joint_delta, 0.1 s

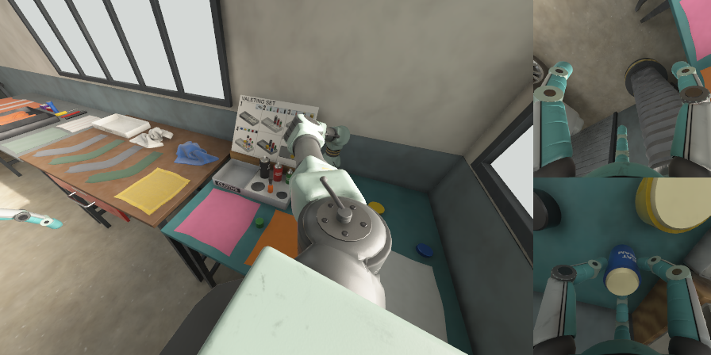R joints 83 58 123 55 56 78 49, 143 -792 64, 0 0 -100, 100 -5 0, 46, tips 0 -31 147, 27 16 147, -26 15 146. L joints 106 14 -92 75 -115 118 -68, 550 46 348, 0 0 -100, 0 -100 0, 142, tips 0 82 147, 71 -41 147, -71 -41 147. Torso joints 442. Base. Head -60 42. Camera 68 -76 664, 37 -64 -67, -87 -50 0

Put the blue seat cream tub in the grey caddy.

R501500500501500499499482t500516494i480488491m518489492 L500501500501500500500500 B500500500
